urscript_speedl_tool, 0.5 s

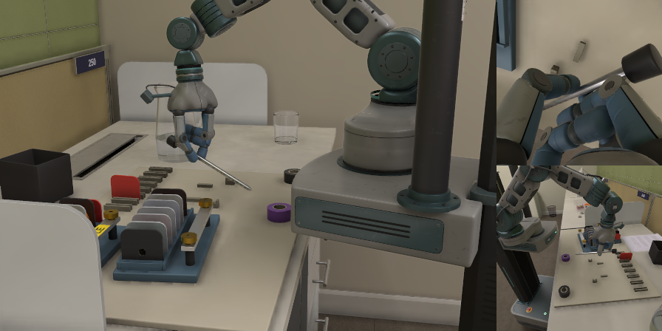R -118 363 1307, 7 99 -14, 57 8 81, 5, tips 0 -12 157, -17 0 123, 0 12 158, 23 0 94. Base. Camera 480, 0 29 96, 100 1 0

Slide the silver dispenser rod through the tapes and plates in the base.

speedl(in_tool([0.020, -0.009, -0.004, 0.22, -0.16, 0.84]), a=5)
rq_move(255)
set_thumb([0.000, 0.000, 0.000])
set_index([0.000, 0.000, 0.000])
set_middle([0.000, 0.000, 0.000])
set_ring([0.000, 0.000, 0.000])
set_base([0.000, 0.000, 0.000])
